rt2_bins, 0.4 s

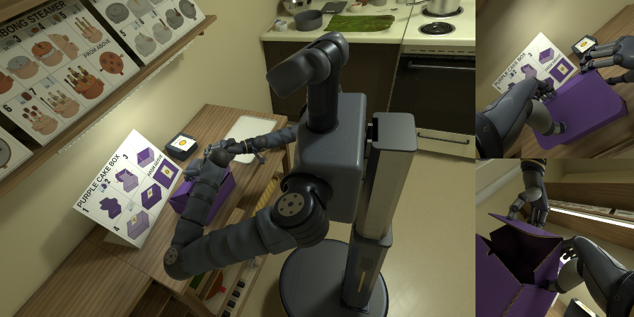R 507 -122 136, 74 52 -43, 32 29 90, 62, tips 15 9 124, 22 85 126, 4 86 125, -13 86 122, -27 88 109. L 485 2 182, 18 -3 -98, -96 23 -18, 64, tips 14 -7 124, 21 -86 125, 4 -85 125, -12 -86 122, -27 -88 109. Base. Camera -16 562 950, 36 -62 -70, -93 -31 -20

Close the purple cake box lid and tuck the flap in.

0 128 128 128 128 128 128 71 128 127 128 128 129 127 128 128 128 128 128 128 128 128 128 144 124 110 124 107 129 89 128 128 129 128 128 128 128 128 128 128 128 128 128 128 128 128 128 128
